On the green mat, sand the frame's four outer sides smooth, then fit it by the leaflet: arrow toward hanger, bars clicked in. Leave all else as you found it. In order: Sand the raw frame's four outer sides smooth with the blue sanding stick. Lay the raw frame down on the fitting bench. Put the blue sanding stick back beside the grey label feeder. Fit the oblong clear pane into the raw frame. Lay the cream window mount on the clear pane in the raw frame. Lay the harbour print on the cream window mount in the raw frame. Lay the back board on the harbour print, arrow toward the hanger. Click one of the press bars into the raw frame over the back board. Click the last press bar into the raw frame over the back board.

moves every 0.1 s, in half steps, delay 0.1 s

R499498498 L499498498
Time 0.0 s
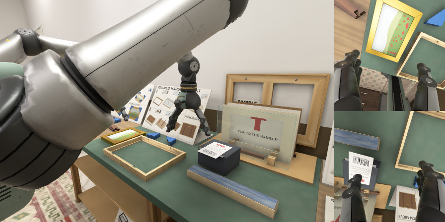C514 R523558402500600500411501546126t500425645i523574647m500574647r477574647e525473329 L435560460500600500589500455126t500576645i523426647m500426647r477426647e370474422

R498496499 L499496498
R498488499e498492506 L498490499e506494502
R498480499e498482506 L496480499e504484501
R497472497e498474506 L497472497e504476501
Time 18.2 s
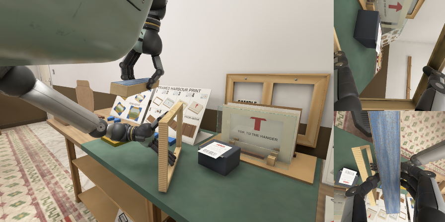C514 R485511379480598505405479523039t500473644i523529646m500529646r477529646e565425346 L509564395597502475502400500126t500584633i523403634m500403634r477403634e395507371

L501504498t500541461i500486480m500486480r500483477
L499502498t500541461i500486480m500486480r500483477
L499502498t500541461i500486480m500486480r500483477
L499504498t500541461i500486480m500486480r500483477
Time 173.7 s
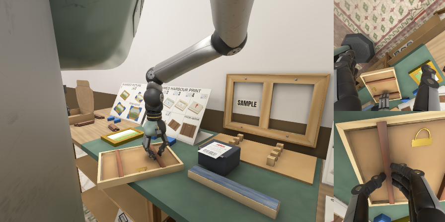C514 R491586409500600500404500472010t500484644i523511646m500511646r477512647e551480384 L396547406498600501497499600126t500584640i523418642m500417642r477418642e351449354

R509496478498538499500
R511496484500538500500
R510496486500538500500
R512498487499540498500
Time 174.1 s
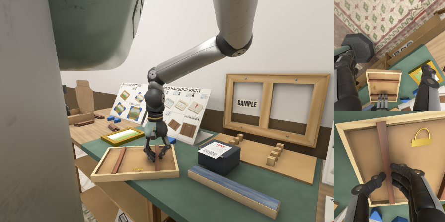C514 R493586405500600500400500501010t500484644i523511646m500511646r477512647e554482383 L396547406498600501497499600126t500584640i523418642m500417642r477418642e351449354

R512498489499538498500
R512496493500538500500
R514496494500538500500
R512496495500540500500t500530483r500481491
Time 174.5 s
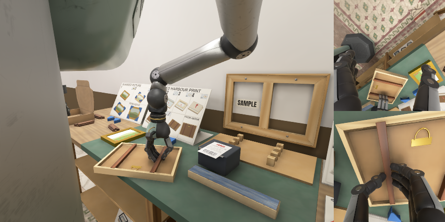C514 R495586403501600500404501530010t500484644i523510646m500511646r477512647e557483381 L396547406498600501497499600126t500584640i523418642m500417642r477418642e351449354

R507496496498538499500
R506498495498536499500
R502498492500534500500
R500496492500530500500e498500501
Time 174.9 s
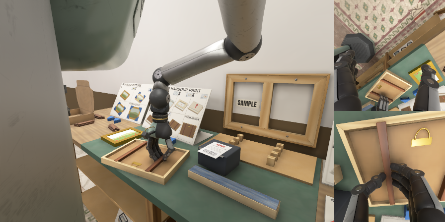C514 R497586402500600499416501555010t500484644i523510646m500511646r477512646e559485379 L396547406498600501497499600126t500584640i523418642m500417642r477418642e351449354

R498496493498526499500
R497496495500518500500
R497496495500510500500
R499496498500506500500
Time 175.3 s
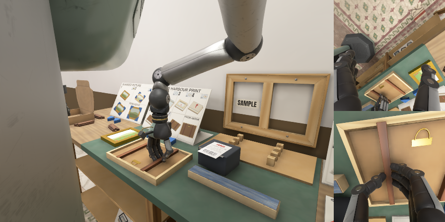C514 R497586401500600500426500568010t500484644i523510646m500511646r477512646e560485379 L396547406498600501497499600126t500584640i523418642m500417642r477418642e351449354

hold
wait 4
R501494498
hold
Rt500529484m500482491
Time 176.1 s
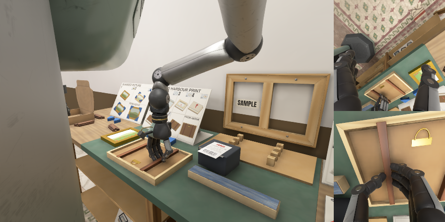C514 R497586401500600500427500569010t500484644i523510646m500511646r477512646e560485379 L396547406498600501497499600126t500584640i523418642m500417642r477418642e351449354

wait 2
Rt500516493i500491496m500491496r500490496
Rt500501500i500499500m500500501r500499500
Rt500499500i500501500m500501500r500501500
hold
Rt500500499i500501499m500501499r500500499
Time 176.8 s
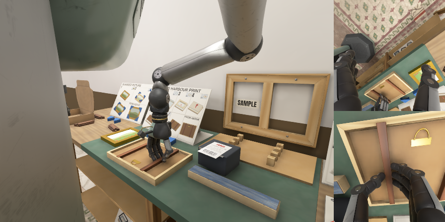C514 R497585401500600500427501569014t500481645i523512647m500513647r477514647e560485379 L396547406498600501497499600126t500584640i523418642m500417642r477418642e351449354

Rt500500499r500501499
Rt500496500i500505500m500505500r500505500
Rt500492500i500509500m500508500r500509500
Rt500493500r500507500
Rt500497500
